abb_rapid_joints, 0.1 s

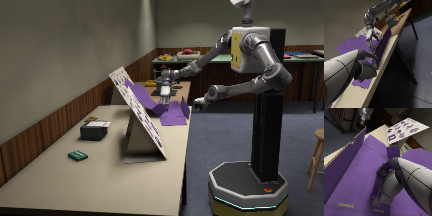R joints 39 37 -54 104 63 -58 -17, 574 -61 798, 1 0 -100, 23 97 1, 76, tips 11 5 134, 25 96 135, 6 97 135, -11 98 131. L joints 0 75 -47 135 36 -21 10, 399 246 826, 13 -20 -97, -55 80 -24, 0, tips 27 -85 102, 31 -119 131, 6 -44 70, -10 -41 63. Torso joints 748. Base. Camera 695 1998 1385, -4 -96 -28, -100 5 -3
T_ROB_R: MoveAbsJ [38.7,37.3,-54.0,104.4,62.9,-57.7,-17.5], vmax, fine, tool0;
T_ROB_R: g_MoveTo 75.6;
T_ROB_R: Set_thumb [11.1,5.1,133.9];
T_ROB_R: Set_index [24.8,96.3,135.4];
T_ROB_R: Set_middle [6.5,97.4,135.1];
T_ROB_R: Set_ring [-11.1,97.5,131.4];
T_ROB_L: MoveAbsJ [0.0,74.9,-46.5,134.9,36.2,-21.1,10.3], vmax, fine, tool0;
T_ROB_L: g_MoveTo 0.0;
T_ROB_L: Set_thumb [27.2,-85.4,102.2];
T_ROB_L: Set_index [31.0,-118.8,130.6];
T_ROB_L: Set_middle [5.7,-44.0,70.1];
T_ROB_L: Set_ring [-10.5,-40.8,63.1];
Set_torso [747.6];
Set_base [0.0,0.0,0.0];

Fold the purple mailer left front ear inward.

T_ROB_R: MoveAbsJ [38.5,36.8,-54.5,103.0,63.4,-57.4,-18.6], vmax, fine, tool0;
T_ROB_R: g_MoveTo 77.1;
T_ROB_R: Set_thumb [11.2,6.8,134.2];
T_ROB_R: Set_index [24.8,97.2,135.4];
T_ROB_R: Set_middle [7.0,102.9,137.1];
T_ROB_R: Set_ring [-11.1,98.0,131.4];
T_ROB_L: MoveAbsJ [6.2,72.9,-49.8,131.2,39.6,-23.2,9.0], vmax, fine, tool0;
T_ROB_L: Set_thumb [27.0,-85.8,102.8];
T_ROB_L: Set_index [31.1,-118.9,130.6];
T_ROB_L: Set_middle [5.8,-43.6,69.3];
T_ROB_L: Set_ring [-10.5,-40.8,63.0];
